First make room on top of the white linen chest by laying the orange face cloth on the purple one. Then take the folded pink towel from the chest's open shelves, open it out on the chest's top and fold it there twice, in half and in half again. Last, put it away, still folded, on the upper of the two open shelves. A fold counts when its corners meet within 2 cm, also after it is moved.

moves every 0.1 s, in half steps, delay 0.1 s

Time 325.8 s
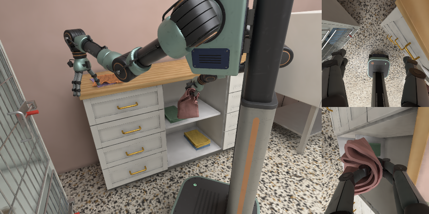C526 R537612527462566565472425560002t500486646i512505647m488506647e632552465 L404574465500600500541500591126t500575645i512426647m488426647e466543422

R500538498e500542502 L502538498e500540500
R502532498e502540504 L502532498e498538500
R502524498e504534504 L502524498e498532500
R500514498e502522504 L500514498e498520500
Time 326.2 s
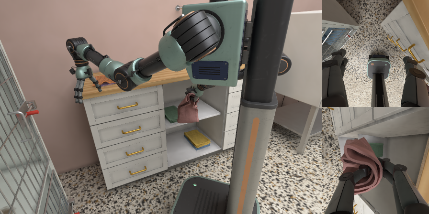C526 R537620527462566565472425560002t500486646i512505647m488506647e632560465 L404582465500600500541500591126t500575645i512426647m488426647e466551422

R500506498e500510502 L500506498
hold
hold
hold
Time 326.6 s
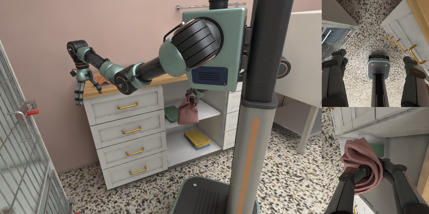C526 R537622527462566564472425560002t500486646i512505647m488506647e632561465 L404584465500600500541500591126t500575645i512426647m488426647e465552422

hold
hold
hold
hold
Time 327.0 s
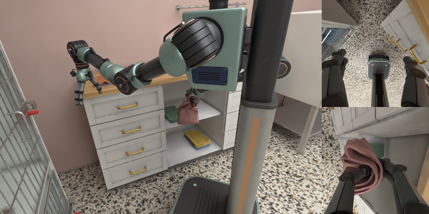C526 R537622527462566564472425560002t500486646i512505647m488506647e632561465 L404584465500600500541500591126t500575645i512426647m488426647e465552422

hold
hold
R510502502502504498500
R520508508506508498500
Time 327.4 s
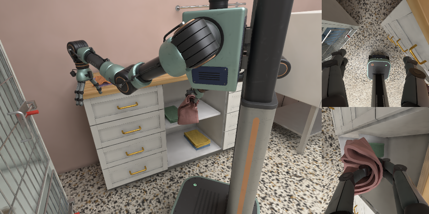C526 R538622527463566565472425560002t500486646i512505647m488506647e632561465 L404584465500600500541500591126t500575645i512426647m488426647e465552422

R538516521514514496500
R553524533520520494500
R563530545522524496500
R569532556524522499500
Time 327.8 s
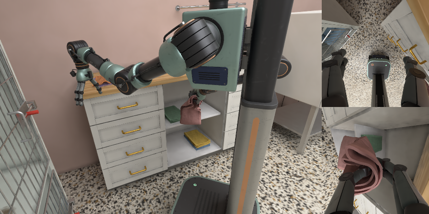C526 R547626533472559576476419554002t500486646i512505647m488506647e633561467 L404584465500600500541500591126t500575645i512426647m488426647e465552422

R569528562524516501500
R570524568524510503500
R566518572522504506500
R560514577520502508500
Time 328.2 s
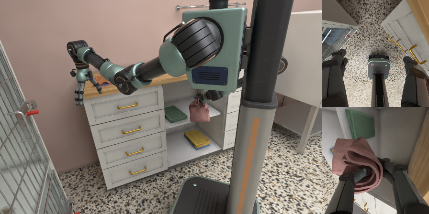C526 R561632548479544587482411541002t500487646i512506647m488506647e636558485 L404584465500600500541500591126t500575645i512426647m488426647e465552422

R554512581516500506500
R546512585514500506500
R532508589512500506500
R516506590508498506500
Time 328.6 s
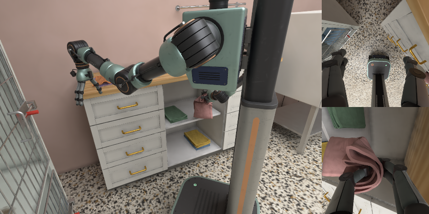C526 R572635567476532592487406530002t500487646i512506647m488507647e635554504 L404584465500600500541500591126t500575645i512426647m488426647e465552422

R502504588502494504500
R494502588500490504500
R488502588500490506500
R482502588500490504500
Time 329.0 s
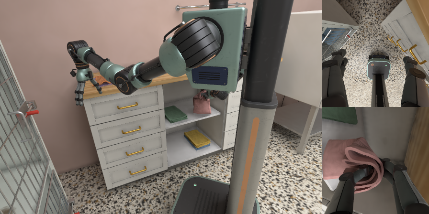C526 R572636587470530591489405528002t500487646i512506647m488507647e630552519 L404584465500600500541500591126t500575645i512426647m488426647e465552422

R476500581500494502500
R474500575502496502500
R472502575504496502500
R472504575504498500500
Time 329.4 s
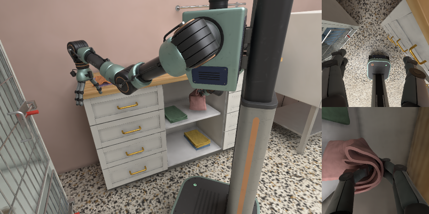C526 R566637605464528589489404526002t500487646i512506647m488507647e623556525 L404584465500600500541500591126t500575645i512426647m488426647e465552422

R472504573504498500500
R472508567504498500500
R483518542
R496528510498500500500
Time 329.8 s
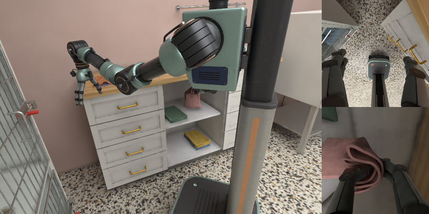C526 R560639621463525589489403523002t500487646i512506647m488507647e614565526 L404584465500600500541500591126t500575645i512426647m488426647e465552422

R506534484492500498500
R513536468488500496500
R517536460488500496500
R517538458490500496500
